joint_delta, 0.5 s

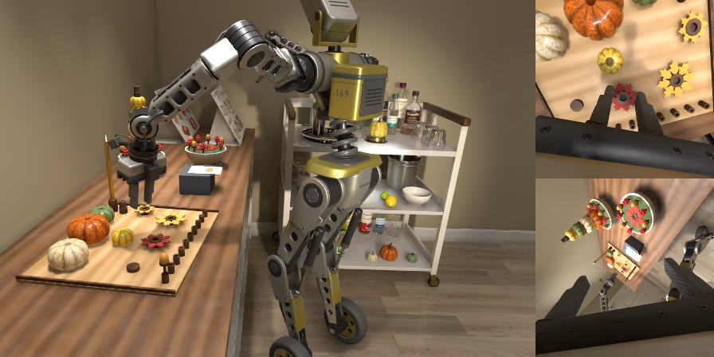R joints 87 25 -57 53 -65 96 -134, 557 -97 395, -12 75 -65, -26 -65 -71, 110. L joints 54 122 -103 84 130 -42 -47, 106 678 128, 19 3 -98, 18 -98 0, 32. Torso joints 437. Base. Camera -742 1089 520, 66 -67 -34, -71 -71 4

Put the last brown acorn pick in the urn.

L662560335348556431308497 B500500500
